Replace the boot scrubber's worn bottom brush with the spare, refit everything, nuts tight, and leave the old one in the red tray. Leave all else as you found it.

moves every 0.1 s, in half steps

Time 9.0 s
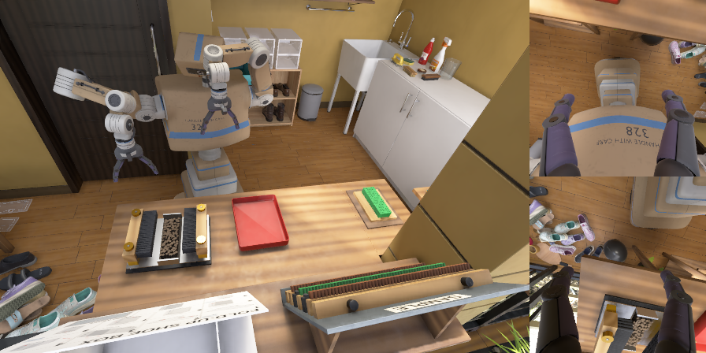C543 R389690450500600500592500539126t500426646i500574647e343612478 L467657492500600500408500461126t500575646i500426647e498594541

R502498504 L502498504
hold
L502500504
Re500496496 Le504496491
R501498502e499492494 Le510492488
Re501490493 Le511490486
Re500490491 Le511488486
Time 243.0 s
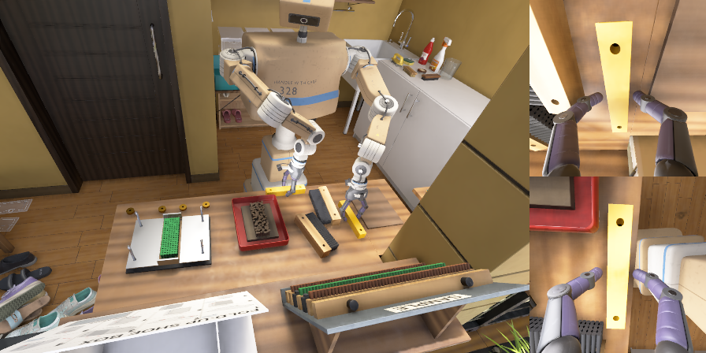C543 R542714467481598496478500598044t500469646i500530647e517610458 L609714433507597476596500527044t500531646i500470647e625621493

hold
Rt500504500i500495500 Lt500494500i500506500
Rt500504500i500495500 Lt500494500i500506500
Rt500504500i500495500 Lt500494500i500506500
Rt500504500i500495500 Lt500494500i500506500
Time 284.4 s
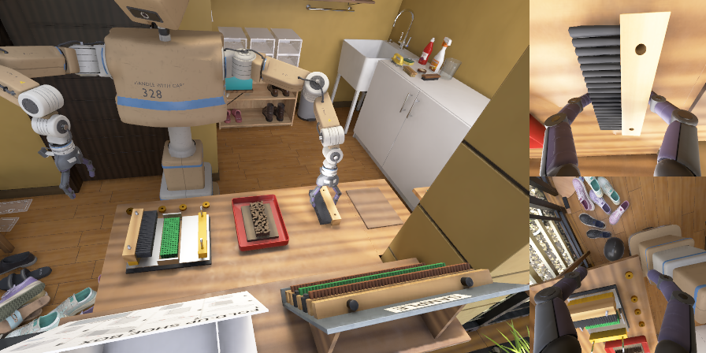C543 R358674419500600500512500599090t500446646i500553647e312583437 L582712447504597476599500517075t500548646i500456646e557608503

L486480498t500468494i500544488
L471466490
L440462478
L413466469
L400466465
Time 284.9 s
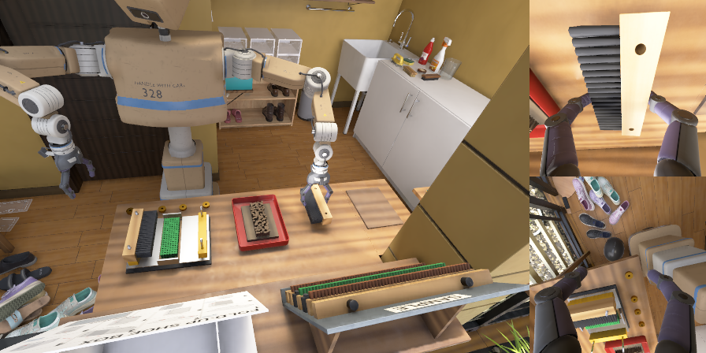C543 R358674419500600500512500599090t500446646i500553647e312583437 L568705442505597476598500517074t500547646i500456646e558605504

L395466460499500503500e492486466
L394468461
L397468464
L396468462
L394468461
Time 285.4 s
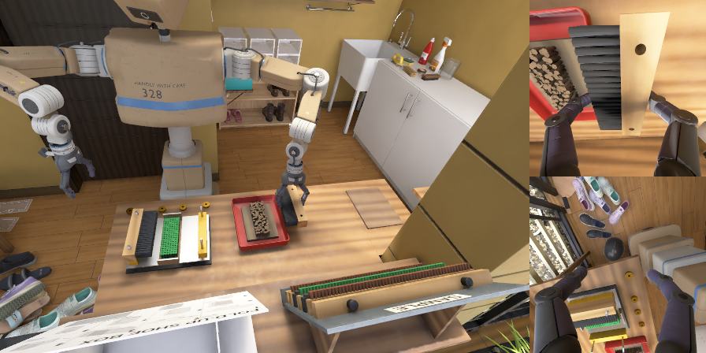C543 R358674419500600500512500599090t500446646i500553647e312583437 L540698431504597475598501518074t500547646i500456646e555602494

L394468461e464490428
L394468461e459488427
L395468463e451484424
L397468464501500502500
L395466463
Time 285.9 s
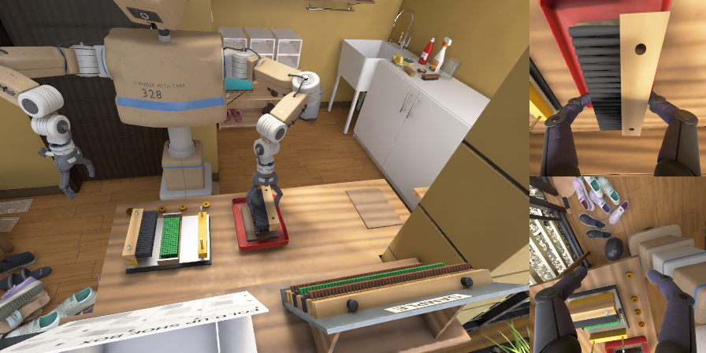C543 R357674418500600500512500599090t500446646i500553647e312583437 L512690420503597476598501518074t500547646i500456646e544598475

L397468464499500503500
L397470464
L395468463
L396468462e411484442
L395468460e402482446
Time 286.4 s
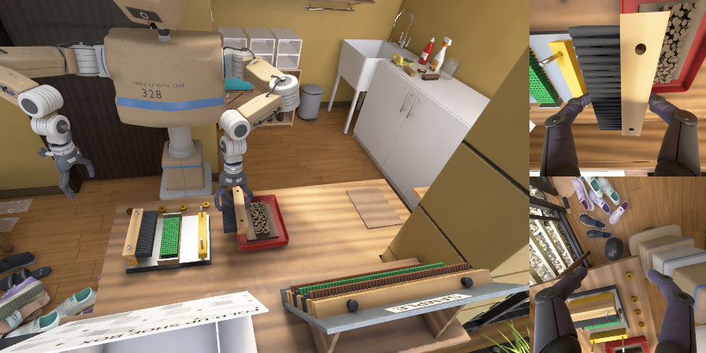C543 R357674418500600500512500599090t500446646i500553647e312583437 L484683410502597476598502518074t500547646i500456646e524595459

L396468462
L398468466499500503500
L400468465
L408472468
L433488478
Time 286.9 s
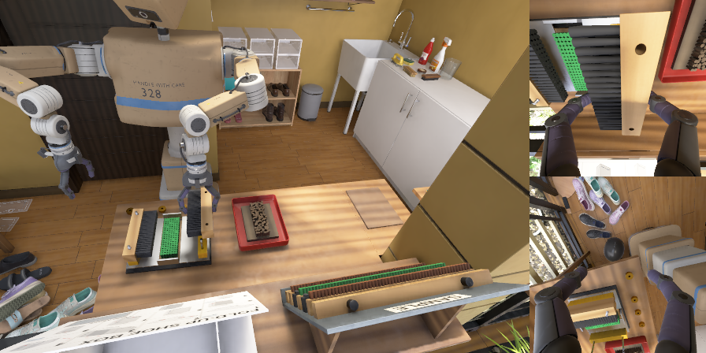C543 R357674418500600500512500599090t500446646i500553647e312582437 L458676399501597476598503518074t500547646i500456646e498593450

L460502487
L487518496
L498524501
L502516504
hold
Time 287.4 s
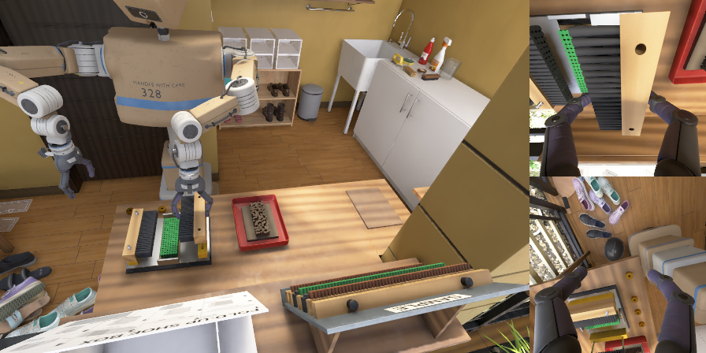C543 R357674418500600500512500599090t500446646i500553647e312582437 L454681398501597475598503518074t500547646i500456646e491596449

hold
hold
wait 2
L504496504
L507496505
hold
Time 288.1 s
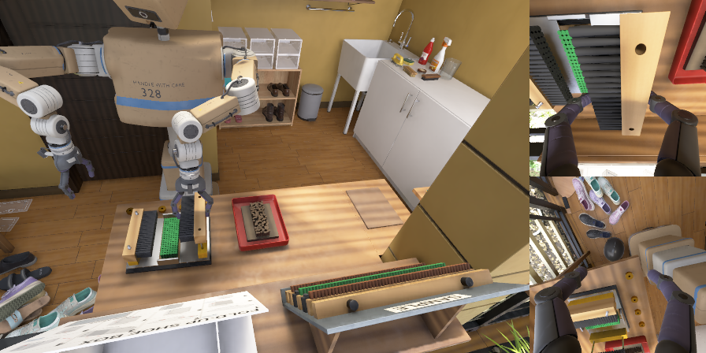C543 R357674418500600500512500599090t500446646i500553647e312582437 L455681398501597475598503518074t500547646i500456646e492596449

hold
hold
L502498504
L502502504499500503500
L500506504498500505500
L500508504499500507500
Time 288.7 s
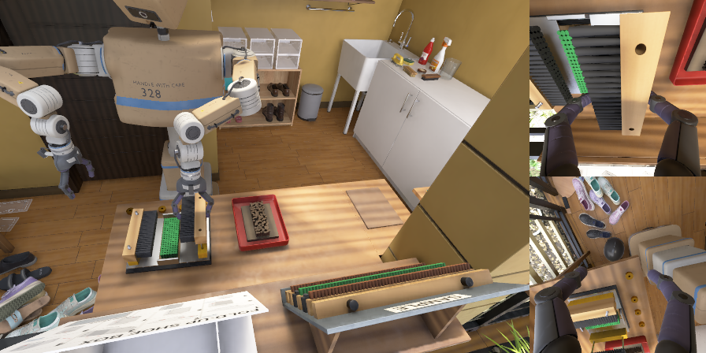C543 R357674418500600500512500599090t500446646i500553647e312582437 L455682398499597475598505518074t500547646i500456646e494597449

L502508504
L502506504
L502506504
L502506504
L503506505
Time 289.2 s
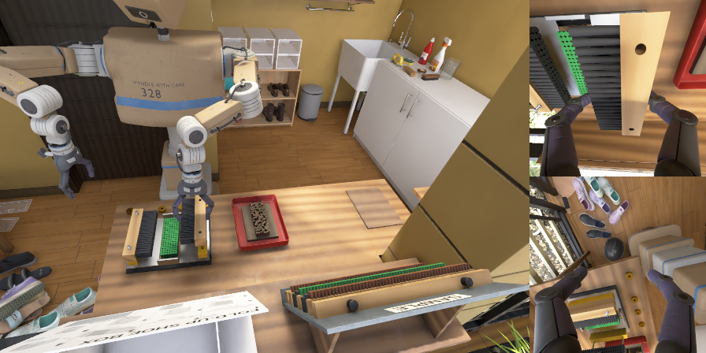C543 R357674418500600500512500599090t500446646i500553647e312582437 L455685398498597475598507518074t500547646i500456646e494599449

L503504505
hold
hold
hold
L501516502
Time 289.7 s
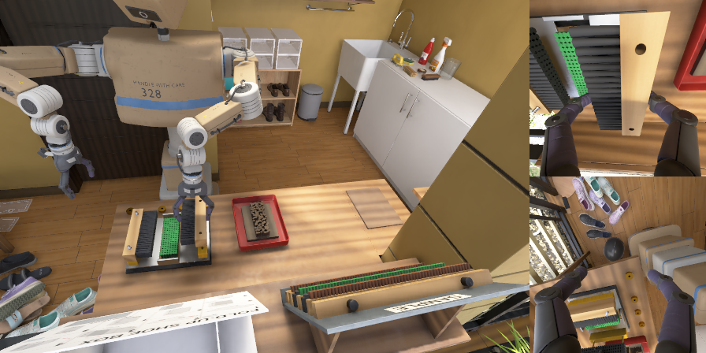C543 R357674418500600500512500599090t500446646i500553647e312582437 L455686398498597475598507518074t500547646i500456646e495599449

L501536502
L502542504
L504538503
L502528504
L502516504
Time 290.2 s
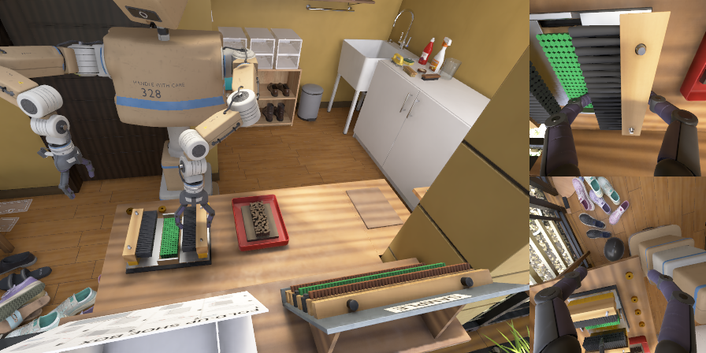C543 R357674418500600500512500599090t500446646i500553647e312582437 L455696398498597475598507518074t500547646i500456646e493606449

L502506504
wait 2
Lt500476497i500534493
Lt500492500i500512499
Lt500501500i500499500
Lt500503500i500497500
Lt500505500i500496500
Lt500507500i500492500
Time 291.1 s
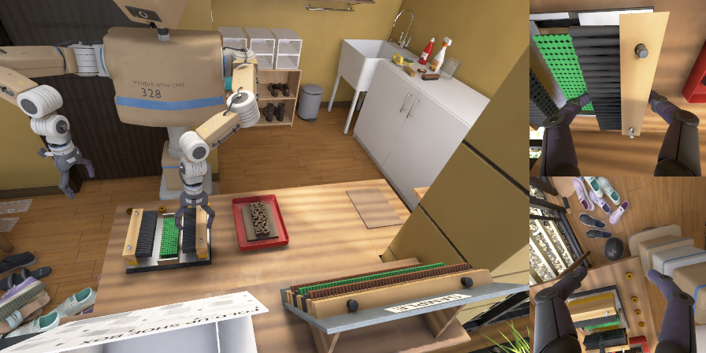C543 R357674418500600500512500599090t500446646i500553647e312582437 L455698398498597475598507518082t500551646i500452647e493607449

L502498504t500504500i500494500
Lt500501500
Lt500499500i500499500
hold
L502496504
L502484504e494486496
